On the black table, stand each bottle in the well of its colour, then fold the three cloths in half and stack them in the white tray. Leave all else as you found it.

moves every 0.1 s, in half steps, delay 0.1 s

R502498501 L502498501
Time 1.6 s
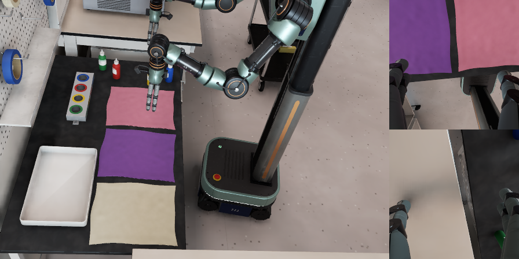C547 R492787668500600500487500401126t500425646i512574647m488574647e572727665 L499771540500600500513500599126t500575645i512426647m488426647e574738532

R504486501
R504466499
R504454499
R502454500
R502466501
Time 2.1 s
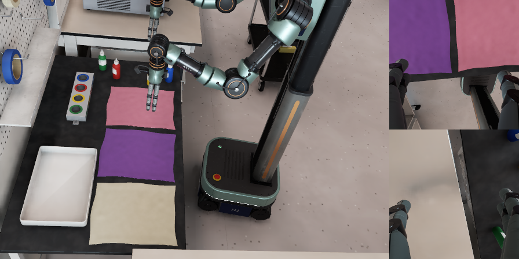C547 R492781668500600500487500401126t500425646i512574647m488574647e572727664 L500771540500600500513500599126t500575645i512426647m488426647e574738532

hold
R502496501
hold
R502498501
hold
R504498501
R507496503
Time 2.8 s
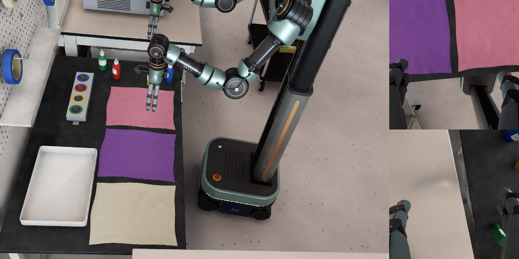C547 R492778668500600500487500401126t500425646i512574647m488574647e571726664 L499771540500600500513500599126t500575645i512426647m488426647e574738532

hold
hold
hold
B502502501
B506508504
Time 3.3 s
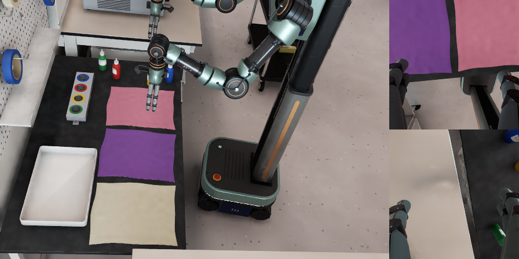C547 R492778668500600500487500401126t500425646i512574647m488574647e572727664 L499771540500600500513500599126t500575645i512426647m488426647e574738532

B511517509
B517526513
B522534517
B527541520
B530548524
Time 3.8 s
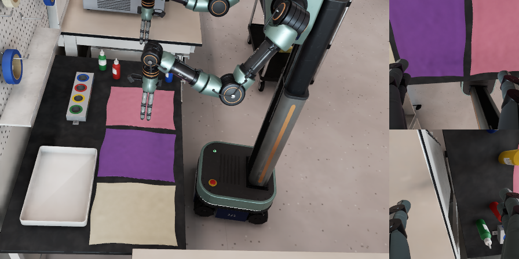C547 R481778651500600500492500400126t500425646i512574647m488574647e562727653 L493770524500600500508500600126t500575645i512426647m488426647e569738521

B533552526
R504498499 B535556528
B537558529
B538560530
B539561531
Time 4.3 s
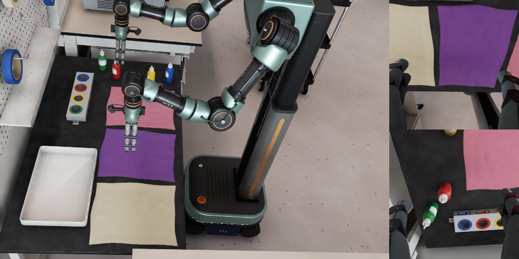C547 R456778609500600500501500400126t500425646i512574647m488574647e538727620 L481771483500600500499500600126t500575645i512426647m488426647e558738489

B537559530
B534555528
B533551526
B530546523
B526540520
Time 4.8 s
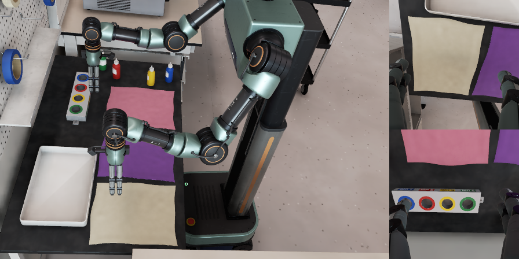C547 R435778562500600500512500401126t500425646i512574647m488574647e515727581 L473771439500600501488499599126t500575645i512426647m488426647e549738453

B521532516
B516524513
B511516509
B505507504
hold
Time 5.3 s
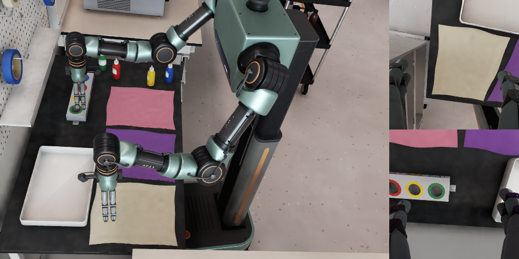C547 R427778539500600500517500401126t500425646i512574647m488574647e504727560 L471771419500600501483499599126t500575645i512426647m488426647e545738433

hold
L503496503
hold
hold
R518502514500506502500t500506500i500494500m500494500
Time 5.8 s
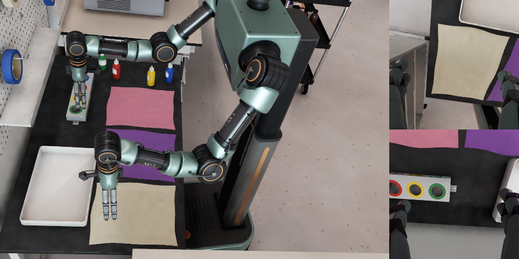C547 R427778540500600500517500401126t500425646i512574647m488574647e504727559 L471770420500600500483500599126t500575645i512426647m488426647e545738433

R537502536501512506500t500512500i500488500m500488500
R561506559502520508500t500511500i500489500m500489500
R574506569502526510500t500509499i500490499m500490499
R579510574505528511500t500507500i500489500m500489500
R577508572505526511500t500506500i500489500m500489500
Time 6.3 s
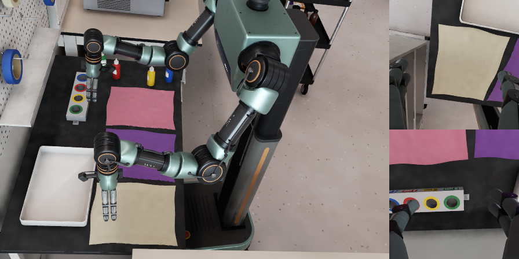C547 R439779552494600502501502400102t500439646i512559647m488559647e517738564 L471770419500600500483500599126t500575645i512426647m488426647e545738433

R577510572504528509500t500506500i500488500m500488500
R577510572502528510500t500507500i500489500m500489500 L500498502
R575510573503528512500t500507500i500489500m500489500
R577510574505528511500t500508500i500495500m500495500
R577508574504528509500t500509500i500495500m500495500
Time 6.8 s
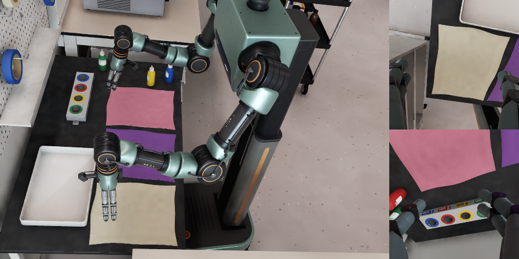C547 R459782571485598508475504403076t500449646i512542647m488542647e540749578 L471770419500600500483500599126t500575645i512426647m488426647e545738433

R579508574504526509500t500509500
R577510574503526512500t500499500i500498500m500498500
R575512573503528512500t500507499i500491499m500491499
R577510572504528509500t500501500i500499500m500499500
R577510572504528509500t500511499i500494499m500494499
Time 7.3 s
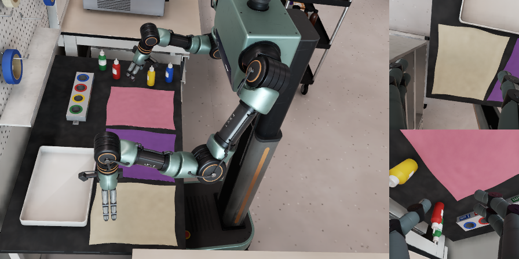C547 R479785590478596516452503413060t500458646i512535646m488535646e563747603 L471770420500600500483500599126t500575645i512426647m488426647e545738433

R577510572503528512500t500502500i500503500m500503500
R574510569503526512500
R558506552502520508500
R542504537501516506500
R521500520t500499500
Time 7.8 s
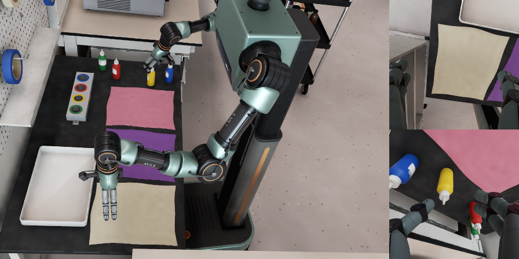C547 R496787607474594523434500425059t500462645i512537646m488537646e578726634 L471770420500600500483500599126t500575645i512426647m488426647e545738433

hold
hold
hold
R499516504500502500500t500504500i500496500m500496500
R496532509t500505500i500495500m500495500
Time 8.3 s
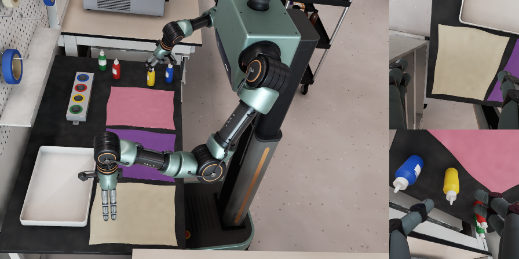C547 R497787608474593524432500426059t500461645i512537646m488537646e578720639 L471770420500600500483500599126t500575645i512426647m488426647e545738433

R493544512t500505500i500495500m500495500
R490544511t500505500i500495500m500495500
R490542511t500506499
R492538510t500502500
R492534510t500506499i500496499m500496499
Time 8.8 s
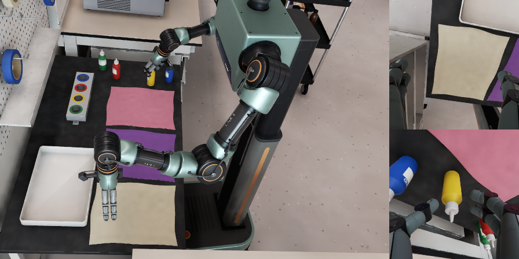C547 R495799611474593524432500427044t500469645i512531646m488531646e580727631 L471770420500600500483500599126t500575645i512426647m488426647e545738433

R494530508t500499500i500499500m500499500
R497518505
hold
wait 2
Rt500504500i500495500m500495500
hold
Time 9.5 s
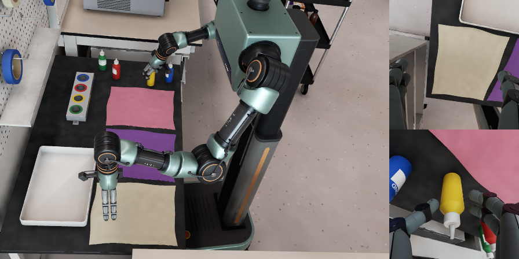C547 R494804613474593524432500427043t500469645i512529646m488529646e581730627 L471770420500600500483500599126t500575645i512426647m488426647e545738433

Rt500504500i500495500m500495500
Rt500504500i500495500m500495500
Rt500504500i500495500m500496500
Rt500504500i500495500m500495500
Rt500499500i500495500m500501500
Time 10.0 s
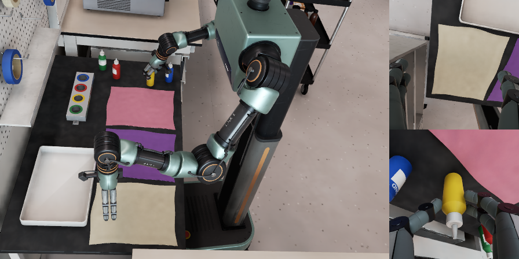C547 R494804613474593524432500427031t500474645i512521646m488523647e581730627 L471770420500600500483500599126t500575645i512426647m488426647e545738433

Rt500498500i500496500m500501500
Ri500495500
Rt500505499i500499499m500496499
Rt500509498i500497498m500493498
Rt500506499i500498499m500495499
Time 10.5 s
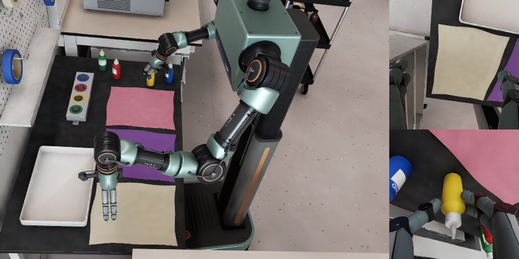C547 R494804613474593524432500427029t500474645i512518646m488522646e581730627 L471770420500600500483500599126t500575645i512426647m488426647e545738433

R500486500t500506499i500496499m500495499
R498462499i500495499m500494499
R486442491t500507498
R466430479t500508498i500494498m500493498
R443438466t500509497i500494498m500492498
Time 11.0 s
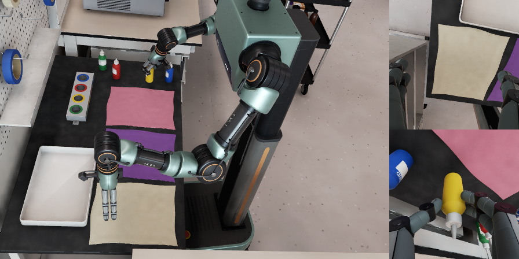C547 R491796612474593524432500427028t500475645i512518646m488522647e578728631 L471770420500600500483500599126t500575645i512426647m488426647e545738433

R422462457t500510497i500493498
R410484450t500511497m500491498
R409494446i500492498
R411498445m500491497
R409498446
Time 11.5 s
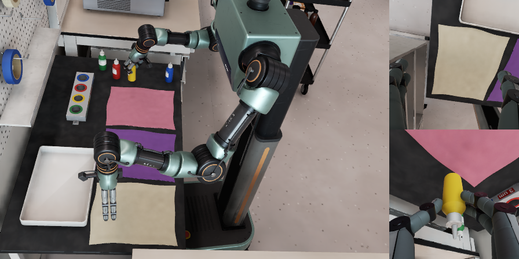C547 R469789600474594524432500427027t500475645i512517646m488522647e562744611 L471770420500600500483500599126t500575645i512426647m488426647e545738433

R409498448
R409496448
R412498449
R410498450
R410496450
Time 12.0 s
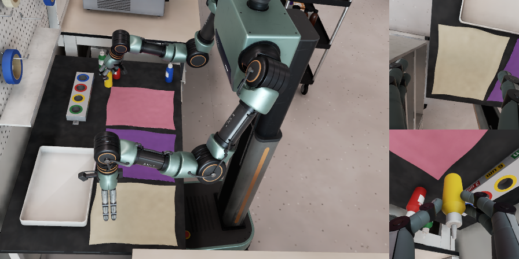C547 R445790586475594524432500427027t500475645i512517646m488521647e540748586 L471770420500600500483500599126t500575645i512426647m488426647e545738433

R410496450
R412498451
R412498451
R426506458
R455520474
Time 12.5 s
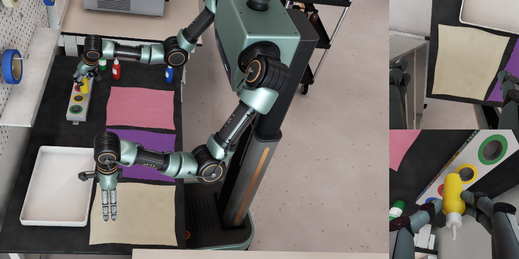C547 R421790572474593525432501427027t500475645i512517646m488521647e517739572 L471770419500600500483500599126t500575645i512426647m488426647e545738433

R483524490
R498512499
hold
hold
hold
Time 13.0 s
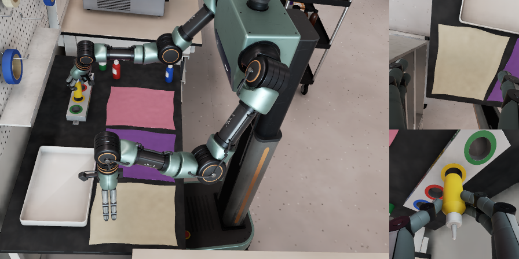C547 R417794570474593524432500427027t500475645i512517646m488521647e510735570 L471770420500600500483500599126t500575645i512426647m488426647e545738433

R502512500
R501524498
R502530500
R502528500500500502500 L502498501
R504528501
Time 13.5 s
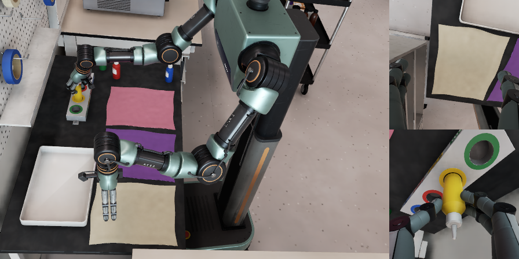C547 R416799569474593525432500427027t500475645i512517646m488521647e510734569 L471770419500600500483500599126t500575645i512426647m488426647e545738433

R504526501
R502514501
hold
hold
hold
Rt500505499i500497499m500496499
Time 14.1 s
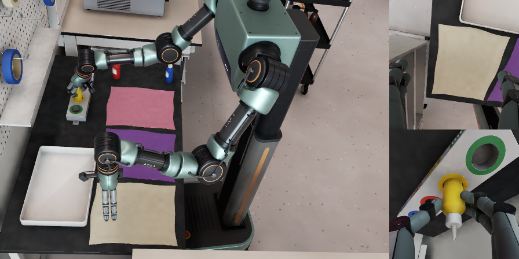C547 R416803569473593525432500427027t500475645i512517646m488521646e509734569 L471771419500600500483500599126t500575645i512426647m488426647e545738433

R504498501t500501500i500499500m500499500
R506488499t500499500i500502500m500502500
R511472495t500498500i500503500m500503500
R521444487t500497500i500504500m500504500
R536424485500502500500t500492500i500512500m500507500
R562432502502506501500t500487500i500518500m500514500
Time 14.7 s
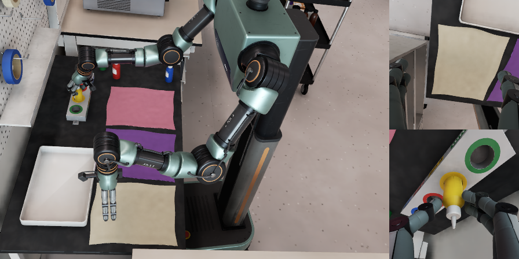C547 R418797568473593525432500427033t500472646i512520647m488524647e512736568 L471771420500600500483500599126t500575645i512426647m488426647e545738433

R584456523504512501500t500491500
R600478540504514501500
R602492548505516503500m500503500
R601500554507516503500t500499500
R601502552507516503500
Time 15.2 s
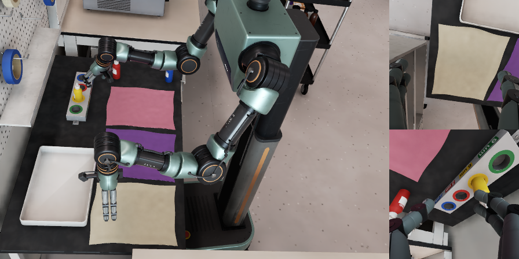C547 R439787574474592530425500434059t500462646i512537647m488538647e532746570 L471771419500600500483500599126t500575645i512426647m488426647e545738433

R598500551507516503500
R601500552507516503500
R601500552507516503500
R598500551505516503500
R600500550505516503500
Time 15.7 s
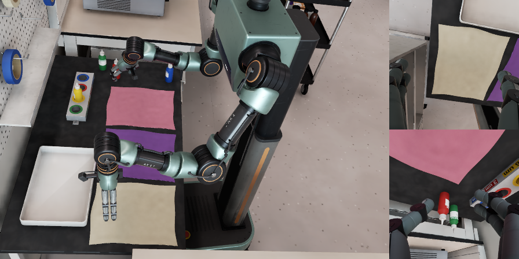C547 R465787587476589538417501445060t500461646i512538647m488538647e556751578 L471771419500600500483500599126t500575645i512426647m488426647e545738433

R600500550505516503500
R600500550507516503500
R596500549507514503500
R600500550507516503500
R601500552505516503500
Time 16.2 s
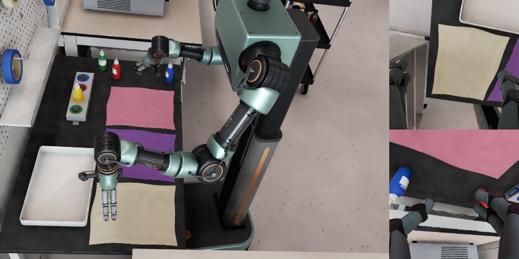C547 R491787600479587545410501457060t500461646i512538647m488538647e580747590 L471770420500600500483500599126t500575645i512426647m488426647e545738433

R598500549505516503500
R594500548505514503500
R572508536504512501500
R547514524502508501500
R521510511
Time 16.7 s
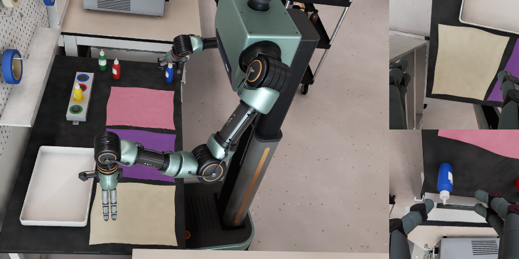C547 R515788612483584551405500469060t500461646i512538647m488538647e599732609 L471770420500600500483500599126t500575645i512426647m488426647e545738433

hold
R502500500
hold
R502502501t500504500i500496500m500496500
R498512511t500505500i500495500m500495500
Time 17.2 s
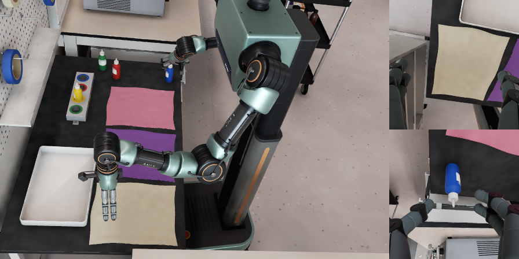C547 R517789614484584552404500471060t500461646i512538647m488538647e601730610 L471771420500600500483500599126t500575645i512426647m488426647e545738433

R494526518t500505500i500495500m500495500
R493536524t500505500i500495500m500495500
R493540524500500498500t500504499i500497499m500497499
R493538524t500503500i500498500m500497500
R495536522t500504500i500498500m500497500
